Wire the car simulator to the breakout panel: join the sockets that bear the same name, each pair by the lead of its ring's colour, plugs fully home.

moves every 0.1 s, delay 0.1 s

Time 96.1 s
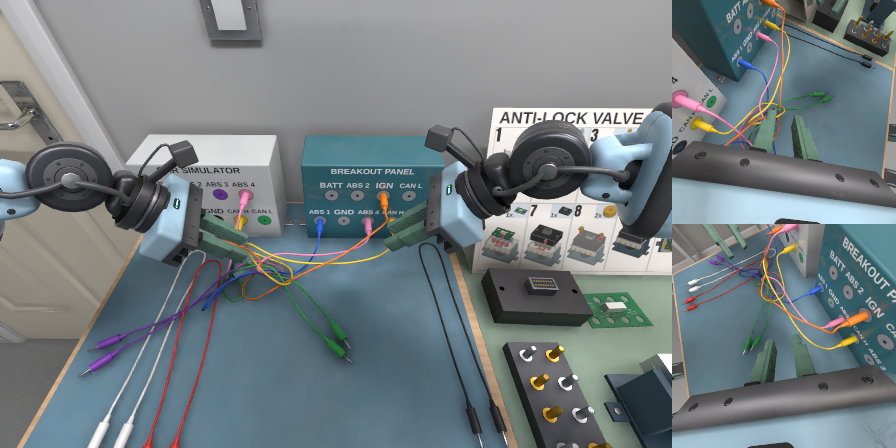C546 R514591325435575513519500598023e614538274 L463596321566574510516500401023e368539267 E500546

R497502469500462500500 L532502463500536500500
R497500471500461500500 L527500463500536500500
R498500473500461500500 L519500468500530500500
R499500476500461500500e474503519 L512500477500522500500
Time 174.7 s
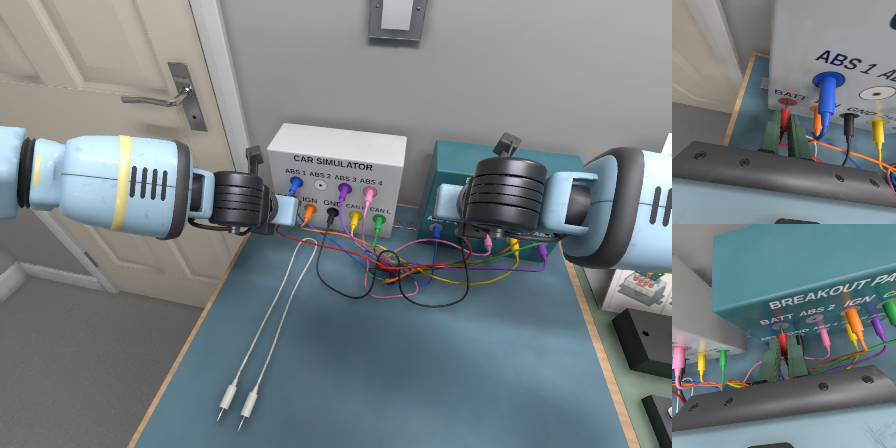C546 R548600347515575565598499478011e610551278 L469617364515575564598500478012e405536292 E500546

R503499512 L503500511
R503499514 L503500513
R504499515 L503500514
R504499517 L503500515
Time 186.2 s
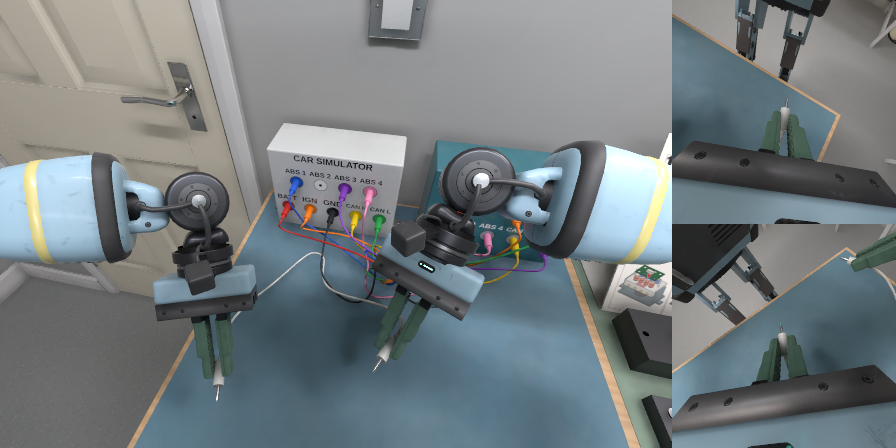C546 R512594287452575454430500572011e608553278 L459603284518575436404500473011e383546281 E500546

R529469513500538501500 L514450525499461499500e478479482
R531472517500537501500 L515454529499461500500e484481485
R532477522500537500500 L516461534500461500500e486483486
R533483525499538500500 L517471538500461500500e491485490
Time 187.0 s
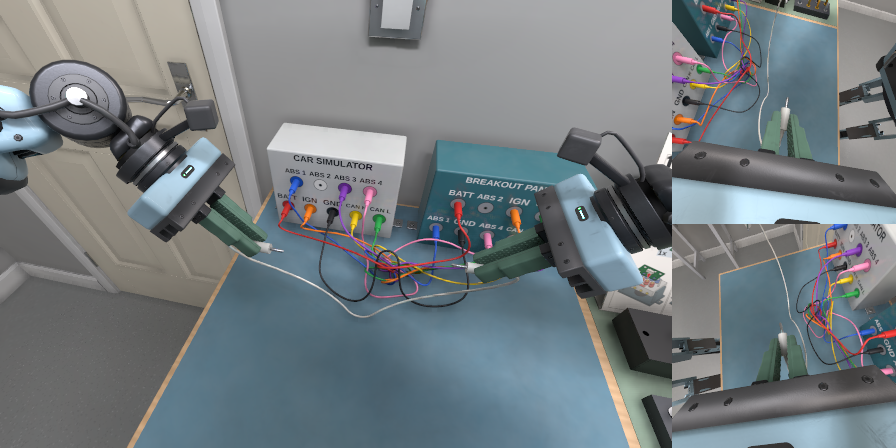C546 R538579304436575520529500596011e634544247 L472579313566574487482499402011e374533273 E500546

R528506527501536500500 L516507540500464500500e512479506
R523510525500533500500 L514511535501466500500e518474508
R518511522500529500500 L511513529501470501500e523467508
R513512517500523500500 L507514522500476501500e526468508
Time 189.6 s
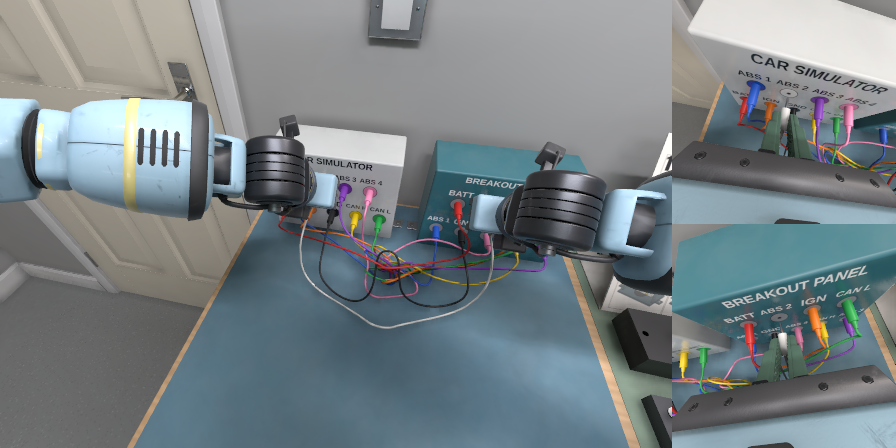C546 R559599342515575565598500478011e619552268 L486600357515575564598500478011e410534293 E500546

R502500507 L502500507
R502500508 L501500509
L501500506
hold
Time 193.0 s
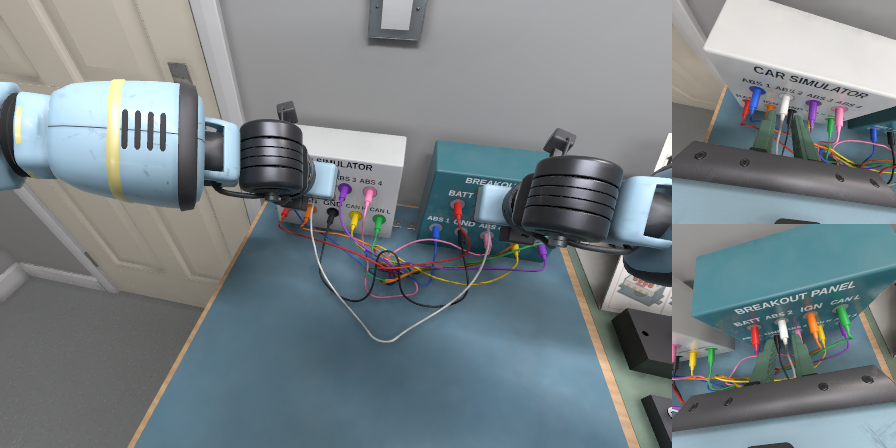C546 R558591338515574566598500478023e621549267 L485592353515575565598500478023e406528291 E500546

R495483482499500500540e501489499 L495481476500500500540
R495490484499500500540 L495488476500500500540
R494495486500500500540 L495495476500500500540
R494500486500500500540 L495500478500500501540
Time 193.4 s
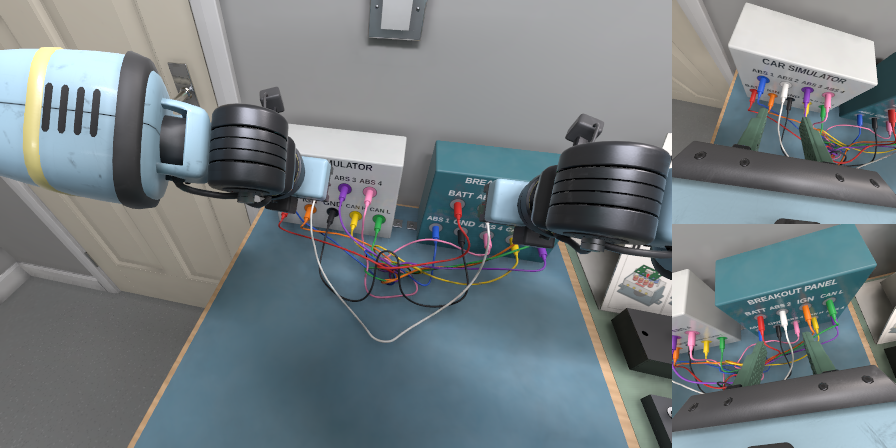C546 R556584331515574566598500478058e621546267 L483585344515574565598499478053e403523289 E500546

R496500489500500500537 L496500483500500500540
R498500493 L498500488499500500529
R498500497 L499500494
R499501499
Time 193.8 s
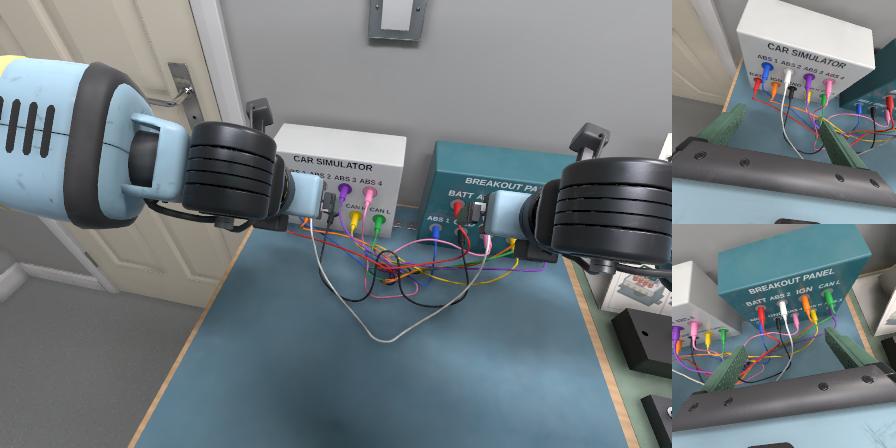C546 R555584326515574566598500478110e621546267 L481584336515575565598500478110e400522287 E500546

hold
hold
hold
hold
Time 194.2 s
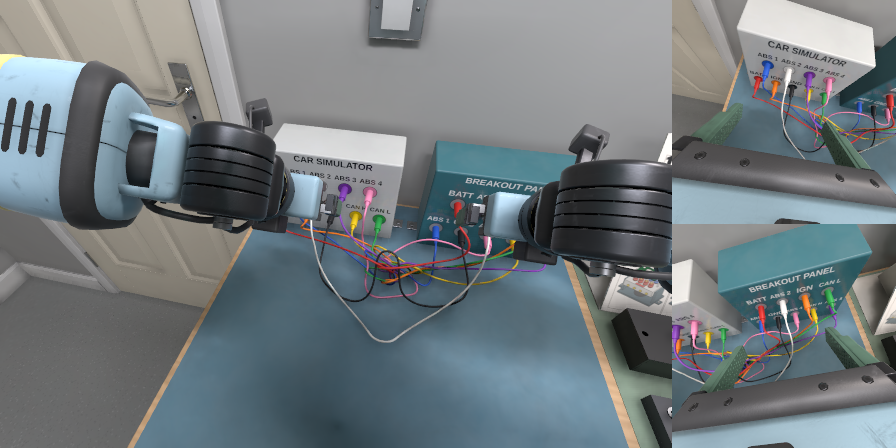C546 R554584325515574566598500478110e621546267 L481584335515575565598500478110e399522287 E500546

hold
hold
hold
hold
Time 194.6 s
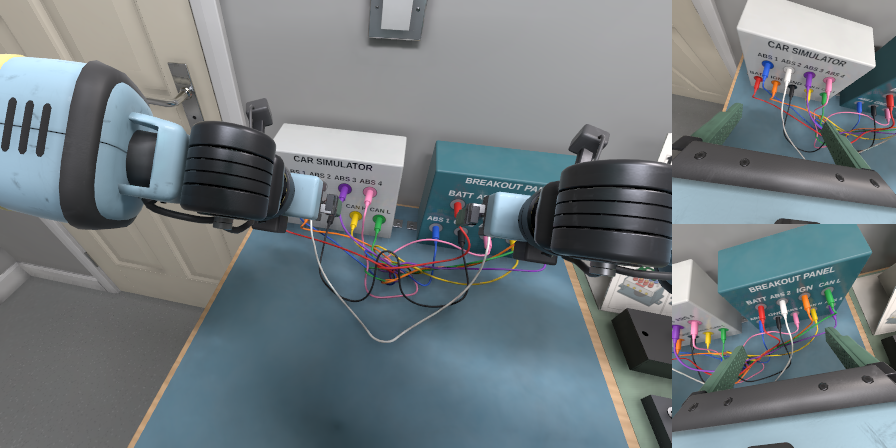C546 R554584325515574566598500478110e621546267 L481584336515575565598500478110e400522287 E500546

hold
hold
hold
hold
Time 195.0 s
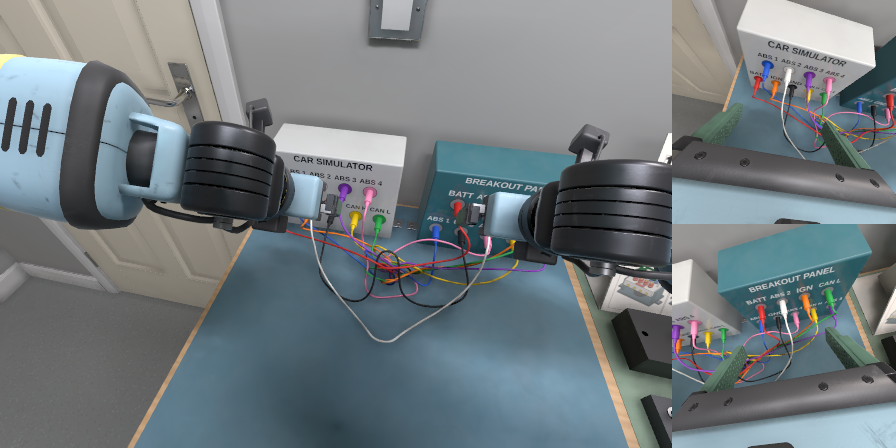C546 R554584325515574566598500478110e621546267 L481584336515575565598500478110e400522287 E500546

done
